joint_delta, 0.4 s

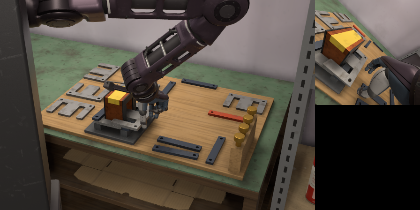R joints 55 97 -127 139 -16 -63 126, 212 -357 74, 0 0 -100, 84 -54 0, 46, tips 12 10 104, 20 68 105, 5 68 105, -8 34 55, -18 33 50. Torso joints 743. Base. Camera -756 -202 700, 85 -15 -51, -17 -98 1

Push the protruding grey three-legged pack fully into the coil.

R493424492488506443532501t500500500i500500500m500499500r500500500l500500500 B500500500
